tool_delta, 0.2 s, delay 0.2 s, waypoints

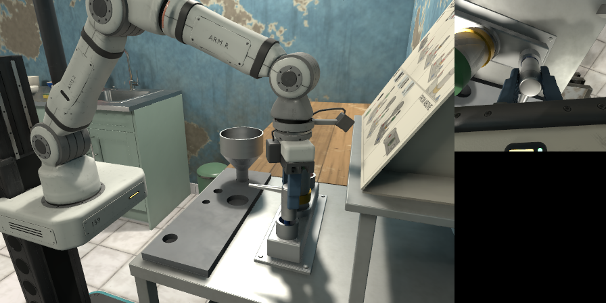R 108 285 506, 0 100 0, 4 0 -100, 29. Camera 417, -1 35 94, 100 4 0

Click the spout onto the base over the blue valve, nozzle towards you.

R499499511500500500471
